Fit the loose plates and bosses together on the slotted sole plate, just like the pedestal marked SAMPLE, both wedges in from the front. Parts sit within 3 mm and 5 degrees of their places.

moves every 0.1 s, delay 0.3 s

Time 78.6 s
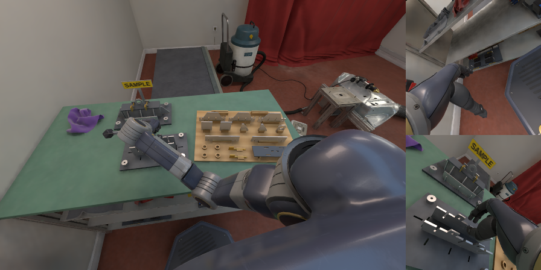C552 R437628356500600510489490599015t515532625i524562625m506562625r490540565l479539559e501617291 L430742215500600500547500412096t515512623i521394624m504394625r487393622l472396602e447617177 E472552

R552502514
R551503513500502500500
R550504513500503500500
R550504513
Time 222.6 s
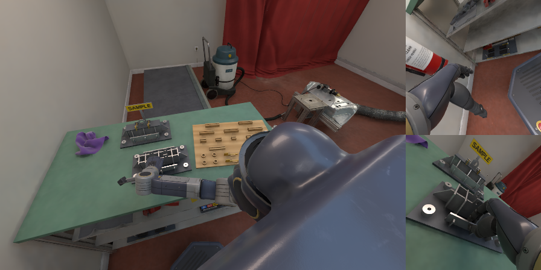C548 R435669348498597523486477596000t515539624i524552625m508554625r490543556l478542551e519628302 L438744195500600500571500429096t515512623i521394624m504394625r487393622l472396602e465618164 E455548

R501501500t503512496i498494498m500493497
R501501500500501501500t500499500i500499500m500499500
Rt500498500i500501500m500501500
R501501500500500500500t500498500i500503500m500503500
Rt501497500i500504500m500504500
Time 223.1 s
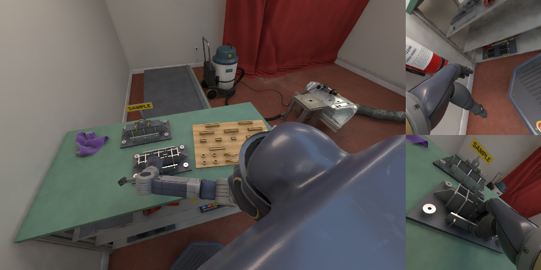C548 R435669348498597523486477596000t514539624i523552625m505554626r490543556l478542551e519628302 L438744195500600500571500429096t515512623i521394624m504394625r487393622l472396602e465618164 E455548

Rt501495500i500507500m500506500r500499502l500499501
Rm501504499r500497503l501497503
Ri500504500r500499505l500499504
Rt500499500i500502500m501501500r500499503l500499503
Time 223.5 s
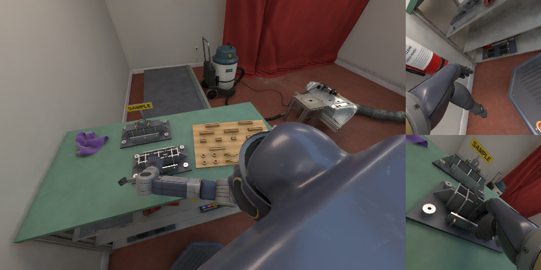C548 R435670348497597523486477596008t515535624i524557625m505559626r490543556l478542551e519628302 L438744195500600500571500429096t515512623i521394624m504394625r487393622l472396602e465618164 E455548

Rr500501505l500501504
R502489500r500499505l501499504
R504470499r500499505l501499504
R514464501e508501499
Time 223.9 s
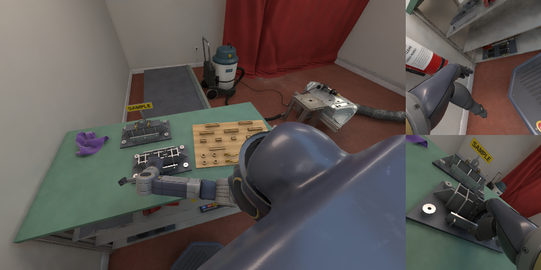C548 R435670348497597523486477596014t515532624i524561625m506561625r490541561l478540555e519628302 L438744195500600500571500429096t515512623i521394624m504394625r487393622l472396602e465618164 E455548

R530471505499500499500
R543484508498500499500
R549495510498500500500
R550501510498500500500
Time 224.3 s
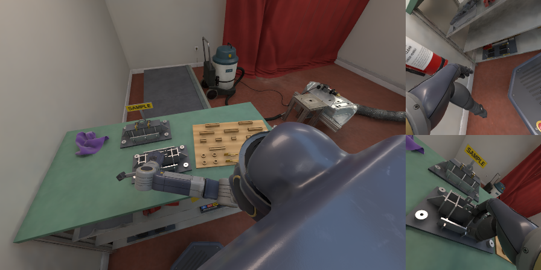C548 R442657349498598522486478596014t515532624i524561625m506562626r490540566l479539559e524629299 L438744195500600500571500429096t515512623i521394624m504394625r487393622l472396602e465618164 E455548

R549502509498501500500
R538502507499501499500
R518502503
R504501501
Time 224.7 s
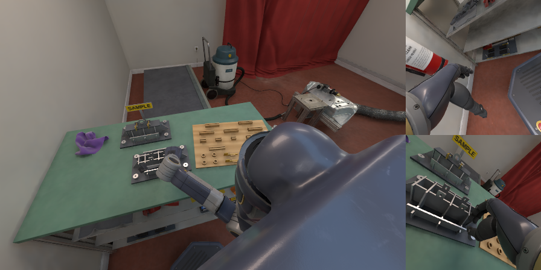C548 R463656353498598518486482597014t515532624i524561625m506562626r490540566l479539559e528631272 L437744195500600500571500429096t515512623i521394624m504394625r487393622l472396602e465618164 E455548

hold
hold
hold
hold
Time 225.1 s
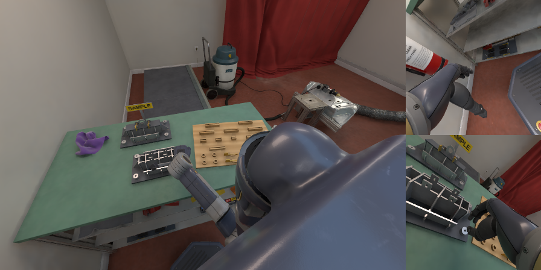C548 R468657354499598518486482597014t515532624i524561625m506562626r490540566l479539559e527631266 L438744195500600500571500429096t515512623i521394624m504394625r487393622l472396602e465618164 E455548

R500500500
R499500500
hold
hold
hold
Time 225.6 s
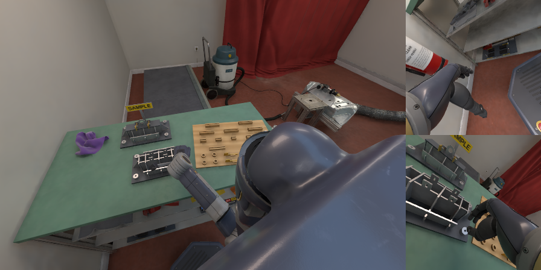C548 R468657354499598518486482597014t515532624i524561625m506562626r490540566l479539559e527631267 L438744195500600500571500429096t515512623i521394624m504394625r487393622l472396602e465618164 E455548

R519501504499500500500t500491500i500509500m501509500
R538503507498500500500t500483500i500518500m501517500
R546505508498500500500t500476500i500524500m500522500
R549505509498501500500t500480500i500519500m500519500
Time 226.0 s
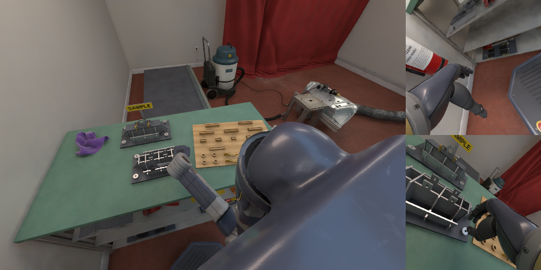C548 R468657355499598518486482597015t515532624i524561625m506562626r490540566l479539559e528631267 L438744195500600500571500429096t515512623i521394624m504394625r487393622l472396602e465618164 E455548

R550505510498501500500t500488500i500511500
R550505511498500500500
R550505511498500500500
R550504511498501499500
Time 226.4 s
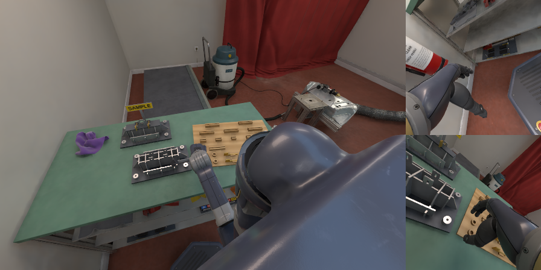C548 R492659359499599514487486598066t515506624i524587625m506587626r490540566l479539559e523628255 L438744195500600500571500429096t515512623i521394624m504394625r487393622l472396602e465618164 E455548

R550505510498501499500
R550505510498500500500
R550505510498500500500
R549505510498500499500
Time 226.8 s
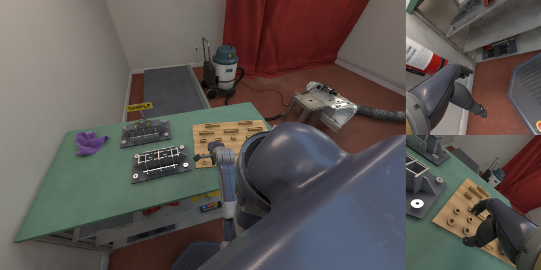C548 R514662364499599511488489599069t515505624i524589626m506588626r490540566l479539559e520629257 L438744195500600500571500429096t515512623i521394624m504394625r487393622l472396602e465618164 E455548

R549505510498500499500
R549505510498501500500
R550505510497501500500 L500500500
R550504510
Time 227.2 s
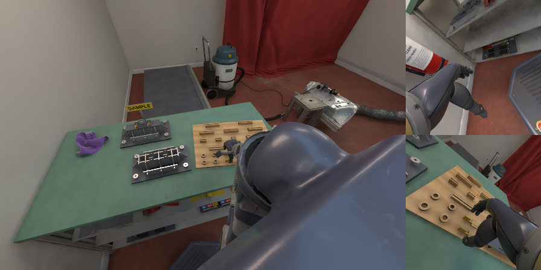C548 R533664368500600508487492599069t515505624i524589626m506588626r490540566l479539559e520630264 L438744195500600500571500429096t515512623i521394624m504394625r487393622l472396602e465618164 E455548

R549504510498500499500
R549505510498501499500
R548504509498501500500e522496529
R545504509498500500500
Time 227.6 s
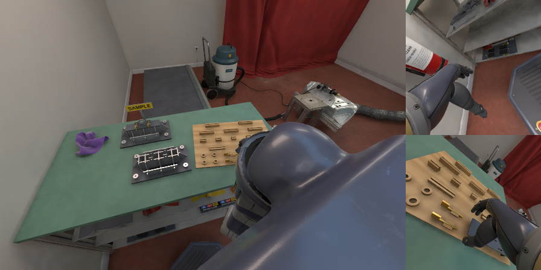C548 R556666372499600505488495599069t515505624i524589626m506588626r490540566l479539559e524632278 L437744195500600500571500429096t515512623i521394624m504394625r487393622l472396602e465618164 E455548

R538503507498500499500
R528502505
R515501502
hold
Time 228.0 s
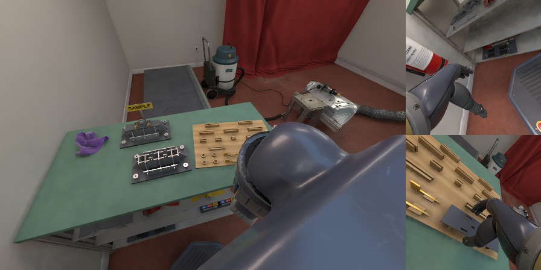C548 R578668377499600501488499599069t515505624i524589626m506588626r490540566l479539559e535629294 L437744195500600500571500429096t515512623i521394624m504394625r487393622l472396602e464618164 E455548

hold
R499499500
R500500500
R500505499
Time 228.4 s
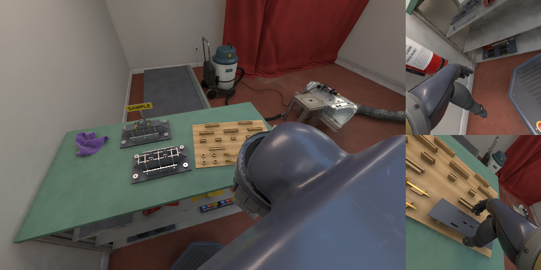C548 R582669377500600500489500599069t515505624i524589626m506588626r490540566l479539559e537629296 L437744195500600500571500429096t515512623i521394624m504394625r487393622l472396602e464618164 E455548

R500510499
R500511499
R500509500
hold
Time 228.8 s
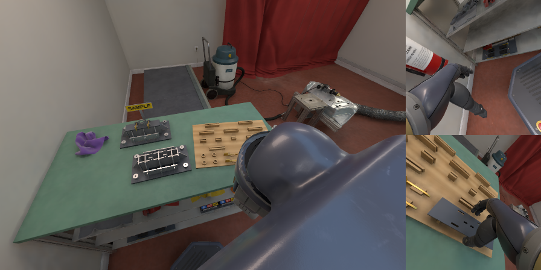C548 R582671378500600500489500599069t515505624i524589626m506588626r490540566l479539559e537629296 L437744195500600500571500429096t515512623i521394624m504394625r487393622l472396602e464618164 E455548

R499501499
hold
hold
Rt500505500i500496500m500496500
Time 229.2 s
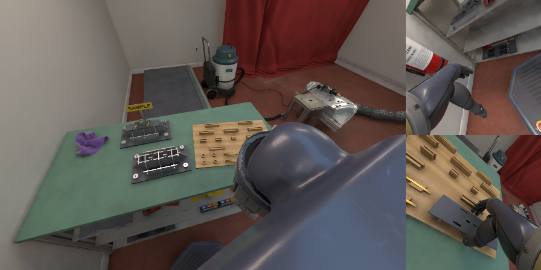C548 R582674378500600501489499599069t515505624i524589626m506588626r490540566l479539559e537629295 L437744195500600500571500429096t515512623i521394624m504394625r487393622l472396602e465618164 E455548

Rt500506500m500495500
Rt500506500i500496500m500495500
Rt500505500i500495500m500495500
Rt500504500i500495500m500495500
R500499500t500504500i500495500m500495500
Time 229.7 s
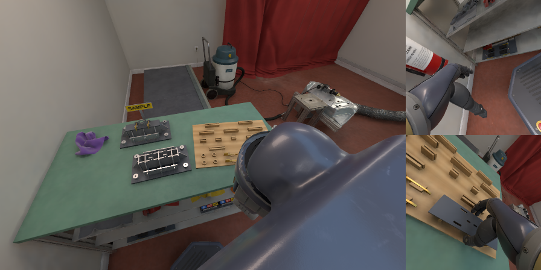C548 R582674378500600501489499599062t515508624i524586625m506585626r490540566l479539559e537629295 L437744195500600500571500429096t515512623i521394624m504394625r487393622l472396602e465618164 E455548

Rt500505500i500498500m500497499
Rt501516498i499493499m500493498r500500498l500501498
Rt502527495i499488498m500488496r500500497l501500497
R500499499t502530494i499487498m499486496l501500497
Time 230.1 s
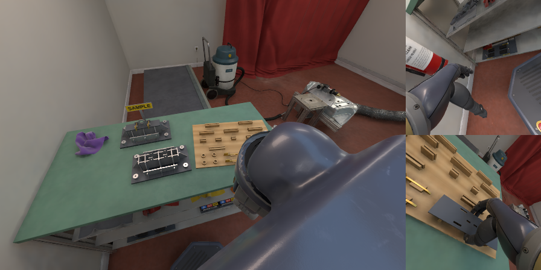C548 R582674378500600501489499599055t515511624i524582626m506581626r490540566l479539559e537629295 L437744195500600500571500429096t515512623i521394624m504394625r487393622l472396602e465618164 E455548

Rt502531493i499485498m499484496r500500497l501501497
Rt502530494r500500497l501500498
Rl500500498
Rr500500497l500500498
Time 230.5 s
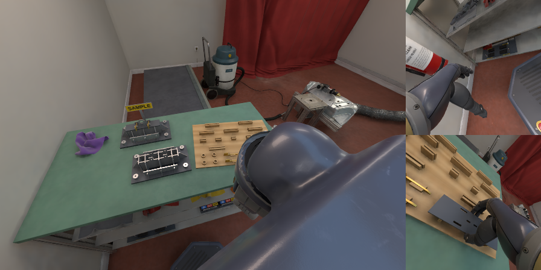C548 R582674378500600500489500599052t515513624i524581625m506581625r490540563l479539557e537629295 L437744195500600500571500429096t515512623i521394624m504394625r487393622l472396602e464618164 E455548

hold
Rr500501497l500501498
R499498499
R491492498
R480485497m500485497r500501499l500501499
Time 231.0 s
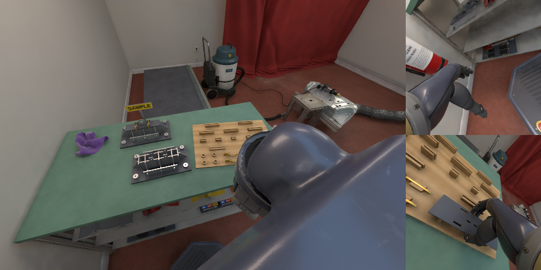C548 R582674378500600500489500599052t515513624i524580625m506580625r490540559l479540553e537629295 L437744195500600500571500429096t515512623i521394624m504394625r487393622l472396602e465618164 E455548

R468483497500499500500
R458484496500498500500
R453486495r499501499l500501499
R452489495500499500500
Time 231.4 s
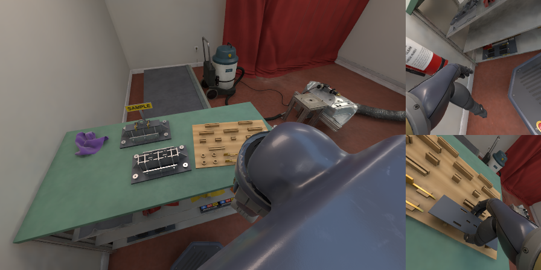C548 R573670377500600500488500599052t515513624i524580625m506580625r490541557l478541552e533630291 L437744195500600500571500429096t515512623i521394624m504394625r487393622l472396602e464618163 E455548

R452490495500498500500
R452490495
R452490495500499501500
R452490495500498501500
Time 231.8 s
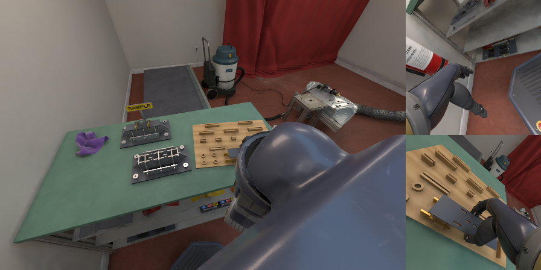C548 R552665375501600500486500599052t515513624i524580625m507580626r490542556l478542551e526632282 L437744195500600500571500429096t515512623i521394624m504394625r487393622l472396602e465618163 E455548

R452489495
R452490495500498500500
R452490495
R453490496
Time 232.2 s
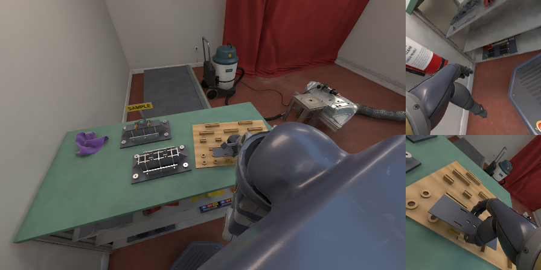C548 R534662373500600500484500599052t515513624i524580625m507580626r490542556l478542551e524632276 L437744195500600500571500429096t515512623i521394624m504394625r487393622l472396602e465618164 E455548

R453490495500498501500
R453490495
R452490495500498500500
R452490495
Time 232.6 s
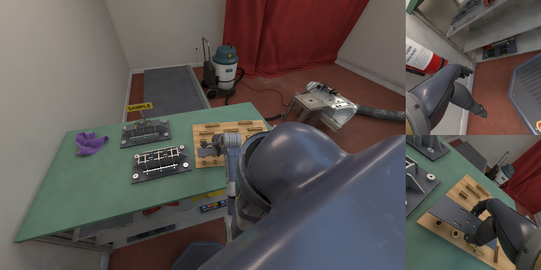C548 R509658371500600500481500598052t515513624i524580625m507580626r490542556l478542551e525632273 L438744195500600500571500429096t515512623i521394624m504394625r487393622l472396602e465618164 E455548

R453489496500499501500
R453490495500498501500
R453490495
R452490495500499500500e497497530
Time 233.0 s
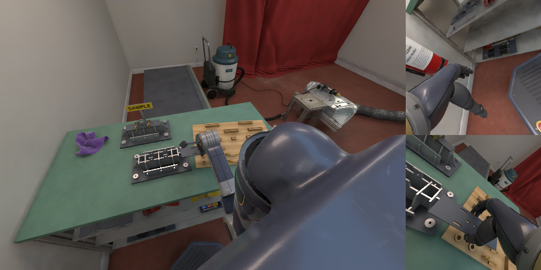C548 R488654369500600500479500598052t515513624i524580625m507580626r490542556l478542551e527632279 L438744195500600500571500429096t515512623i521394624m504394625r487393622l472396602e465618164 E455548

R453490495500498500500e494496533
R454490495e489494533
R453489495500498501500e484492533
R453490495e481490531
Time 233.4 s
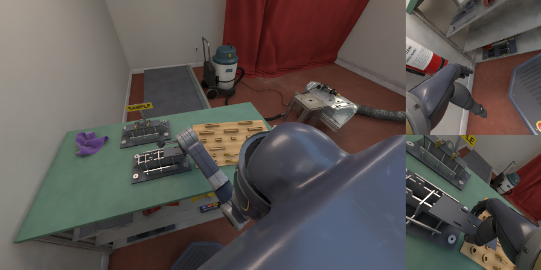C548 R466650367500600500477500597052t515513624i524580625m507580626r490542556l478542551e525630292 L438744195500600500571500429096t515512623i521394624m504394625r487393622l472396602e465618164 E455548

R455494495500499501500
R459498495500499500500
R471507496
R485515497500499501500
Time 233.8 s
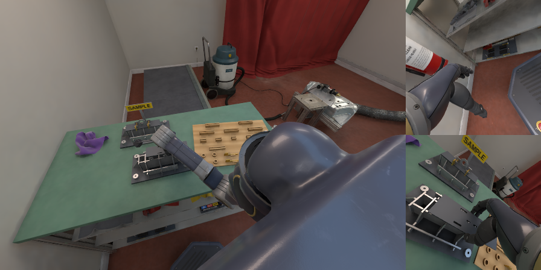C548 R448647365500600500475500597052t515513624i524580625m507580626r490542556l478542551e519627303 L438744195500600500571500429096t515512623i521394624m504394625r487393622l472396602e465618163 E455548

R496511498
R501502499
hold
hold
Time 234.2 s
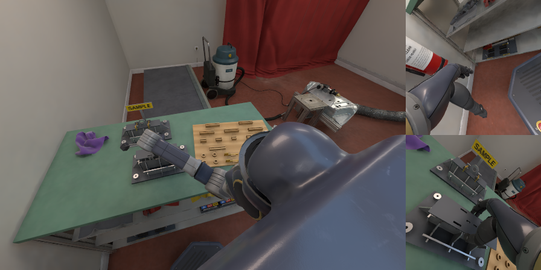C548 R436652364500600500474500596052t515513624i524580625m507580626r490542556l478542551e513625308 L438744195500600500571500429096t515512623i521394624m504394625r487393622l472396602e465618163 E455548

hold
hold
hold
R501497500
hold
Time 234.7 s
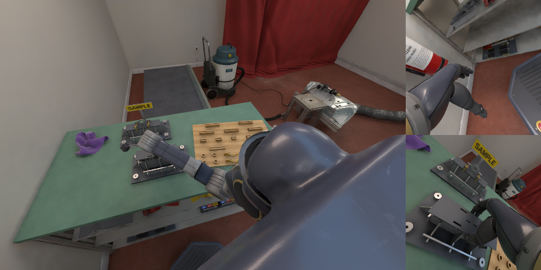C548 R436652364499600500474500596052t515513624i524580625m507580626r490542556l478542551e513625308 L438744195500600500571500429096t515512623i521394624m504394625r487393622l472396602e465618163 E455548

hold
hold
R501498499501500499500
R501499500501500498500
R501501500500501498500
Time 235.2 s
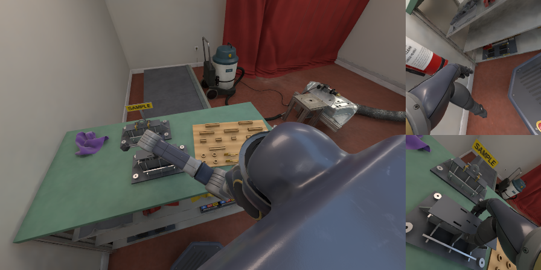C548 R436652364499600500474500596052t515513624i524580625m507580626r490542556l478542551e513625308 L438744195500600500571500429096t515512623i521394624m504394625r487393622l472396602e465618163 E455548

R501502500
R500503499500500500500
R501504499
R501503499
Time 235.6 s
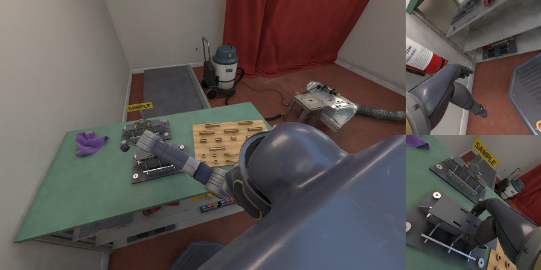C548 R437653365502600500474500597052t515513624i524580625m507580626r490542556l478542551e512624308 L438744195500600500571500429096t515512623i521394624m504394625r487393622l472396602e465618163 E455548

R501503499
R501503499
R501503499
R501503500
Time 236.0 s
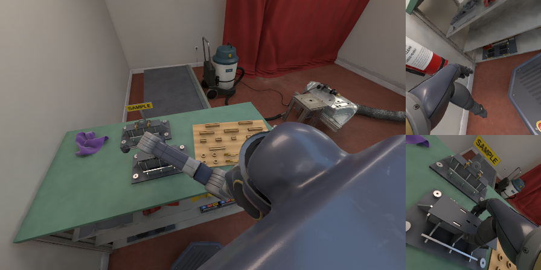C548 R436655365502600500474500597052t515513624i524580625m507580626r490542556l478542551e512625307 L438744195500600500571500429096t515512623i521394624m504394625r487393622l472396602e465618163 E455548

R500504500
R501504499
R501503499
R501503499
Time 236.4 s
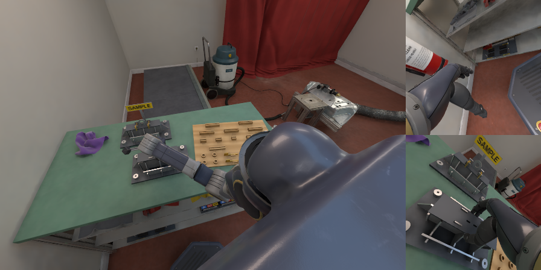C548 R437658365502600500474500597052t515513624i524580625m507580626r490542556l478542551e513625307 L438744195500600500571500429096t515512623i521394624m504394625r487393622l472396602e465618163 E455548

R501502499
R501501499
hold
hold
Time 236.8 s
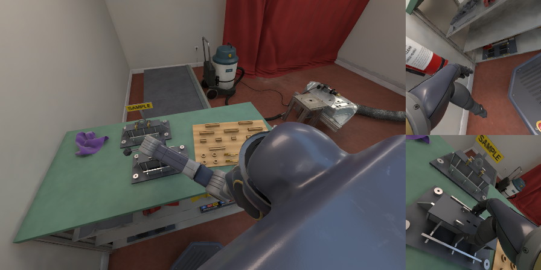C548 R437660365502600500474500597052t515513624i524580625m507580626r490542556l478542551e513625306 L438744195500600500571500429096t515512623i521394624m504394625r487393622l472396602e465618163 E455548

R501498500
hold
hold
hold
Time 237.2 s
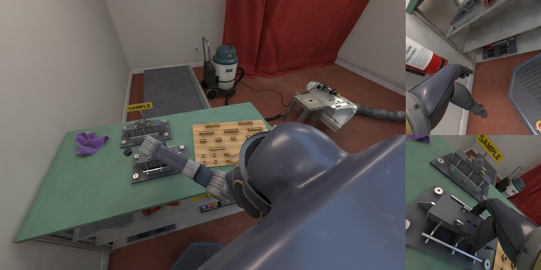C548 R436660365502600500474500597052t515513624i524580625m507580626r490542556l478542551e513625307 L438744195500600500571500429096t515512623i521394624m504394625r487393622l472396602e465618164 E455548

R501498499
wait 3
R501499499t502525495i499489499m499488497r500501500
Rt500510499i500496500m500495499
Rt500499500i500501500m500501500r500499500
Rt500498500i500502500m500502500r500499500
Rt500497500i500503500m500503500
Rt500496500i500504500m500504500
Rt500493500i500507500m500507500r500499502l500499501
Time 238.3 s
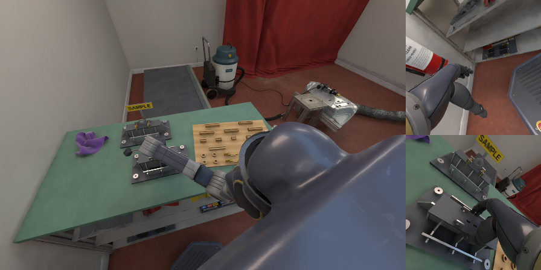C548 R437660365502600500474500597055t515511624i524582625m507582626r490542556l478542551e513625306 L438744195500600500571500429096t515512623i521394624m504394625r487393622l472396602e465618163 E455548

R501500500t500495500i500504500m500504500r500499506l501498505
Rl500498504
Rl501498506
R502497499r500500502
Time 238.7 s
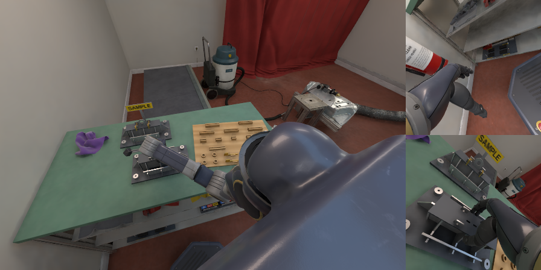C548 R437660365502600500474500597068t515505625i524588625m507588626r490541559l478541552e513625306 L438744195500600500571500429096t515512623i521394624m504394625r487393622l472396602e465618164 E455548

R507484501t500501500r500500502l501499504
R514470504r500500502
R528474508r500500502
R539486511501501500500r500500502
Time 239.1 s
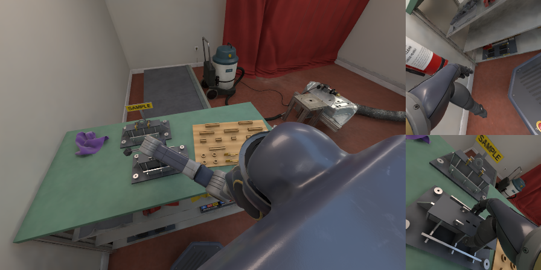C548 R438657365502600500474500597069t515505624i524588625m507588626r490541563l479539558e513625306 L438744195500600500571500429096t515512623i521394624m504394625r487393622l472396602e465618163 E455548

R529495508
R511498503
R501500500
hold
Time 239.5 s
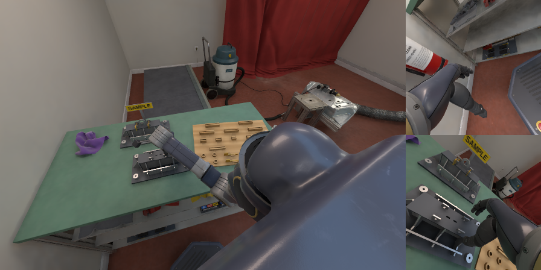C548 R449650369501600501475499597068t515505624i524588625m507588626r490540565l479539560e517627304 L438744195500600500571500429096t515512623i521394624m504394625r487393622l472396602e465618163 E455548

hold
hold
R519500505t500507500i500493500m500492500
R538501511500501500500t500512500i500488500m500488500
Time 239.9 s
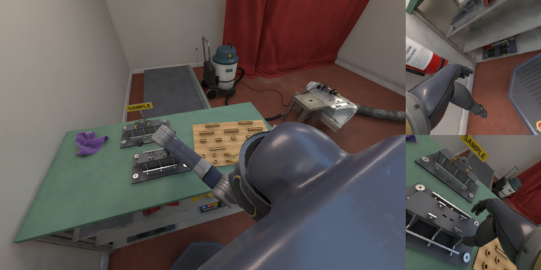C548 R450650369502600501475499597068t515505624i524588625m507588626r490541566l479539560e518627303 L438744195500600500571500429096t515512623i521394624m504394625r487393622l472396602e465618163 E455548

R547502514501502501500t500511500i500488500m500488500
R549503514t500510500i500488500m500487500
R549503514501501500500t500510500i500488500m500487500
R549502514501502500500t500509500i500488500m500488500
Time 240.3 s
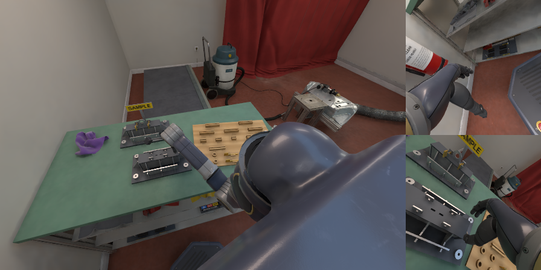C548 R461650373502600501476499597051t515513625i524580625m507579626r490541566l479539560e521628300 L438744195500600500571500429096t515512623i521394624m504394625r487393622l472396602e465618163 E455548

R549503514t500510500i500494500m500494500
R549503514501501500500t500503500i500497500
R549502514501501500500t500507498i499495499m500495498r500500499l500501499
R549503514501502500500t500503500i500497500m500498500r500500501l500501500
